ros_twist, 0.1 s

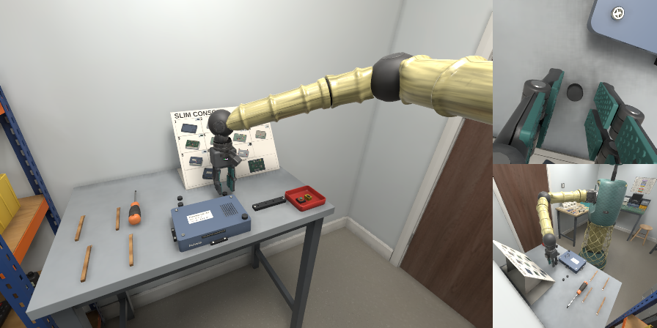R 830 -382 40, 0 0 -100, 43 91 0, 34. Base. Camera 329 110 472, 57 -70 -44, -77 -63 1

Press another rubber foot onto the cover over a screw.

twist: {linear: {x: -0.001, y: 0.003, z: -0.051}, angular: {x: 0.00, y: 0.00, z: 0.00}}
gripper: {position: 0.034}
cmd_vel: {linear: {x: 0.000, y: 0.000}, angular: {z: 0.00}}
